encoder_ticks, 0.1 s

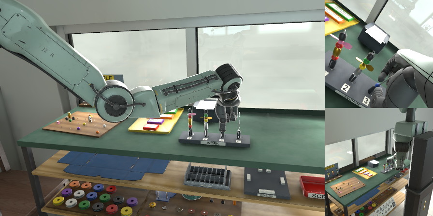R joints 53 35 65 34 -78 -58, 578 -455 54, 5 1 -100, 100 7 5, 6, tips 22 38 129, 24 74 131, 8 52 89, -14 48 79. Torso joints 672. Base. Camera -364 -591 466, 88 35 -32, 35 -94 -6
2651,2447,2784,2431,1164,1392,6,22,38,129,24,74,131,8,52,89,-14,48,79,672,0,0,2048

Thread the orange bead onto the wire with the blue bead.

2651,2447,2803,2429,1149,1404,6,22,38,128,23,73,131,7,52,89,-13,48,79,672,0,0,2048
